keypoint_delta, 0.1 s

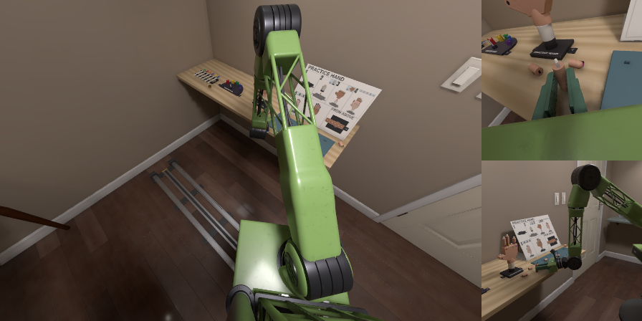R 150 697 879, 21 25 95, 98 -1 -21, 17. Base. Camera 725, 0 82 58, 100 0 0

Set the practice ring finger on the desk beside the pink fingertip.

R500500500486500503514500497 B500500500
